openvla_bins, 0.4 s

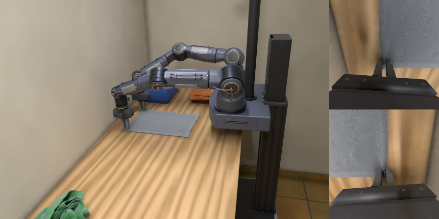R -142 -3 1939, 13 91 38, -94 -1 35, 11. L -222 104 1714, 13 91 38, 94 1 -35, 10. Base. Camera 809, -5 -91 -41

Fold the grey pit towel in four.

131 128 127 128 128 128 9 131 128 127 128 128 128 6 128 128 128
